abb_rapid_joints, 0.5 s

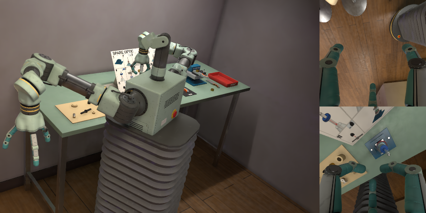R joints 127 83 -117 107 -125 122 -22, 373 -492 177, 0 0 -100, -100 -7 0, 36, tips 0 -26 132, 23 13 132, -22 13 132. L joints 108 19 70 111 28 119 95, 187 579 257, 0 0 -100, 0 -100 0, 142, tips 0 82 147, 71 -41 147, -71 -41 147. Torso joints 380. Base. Camera -564 1287 987, 35 -82 -45, -87 -46 18
T_ROB_R: MoveAbsJ [127.0,82.6,-116.7,107.2,-124.7,121.7,-21.9], vmax, fine, tool0;
T_ROB_R: g_MoveTo 35.7;
T_ROB_R: Set_thumb [0.0,-25.9,132.4];
T_ROB_R: Set_index [22.8,12.7,132.4];
T_ROB_R: Set_middle [-22.1,12.6,132.4];
T_ROB_L: MoveAbsJ [108.0,19.3,69.6,111.0,28.4,119.3,94.9], vmax, fine, tool0;
T_ROB_L: g_MoveTo 142.1;
T_ROB_L: Set_thumb [0.0,82.0,146.6];
T_ROB_L: Set_index [71.1,-41.1,146.5];
T_ROB_L: Set_middle [-71.1,-41.0,146.5];
Set_torso [379.7];
Set_base [0.0,0.0,0.0];

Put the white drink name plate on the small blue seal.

T_ROB_R: MoveAbsJ [118.7,75.0,-114.9,115.8,-117.5,108.9,-24.0], vmax, fine, tool0;
T_ROB_R: g_MoveTo 35.5;
T_ROB_R: Set_thumb [0.0,-25.8,132.4];
T_ROB_R: Set_index [22.4,12.2,132.3];
T_ROB_R: Set_middle [-21.7,12.2,132.3];
Set_base [0.0,0.2,0.0];
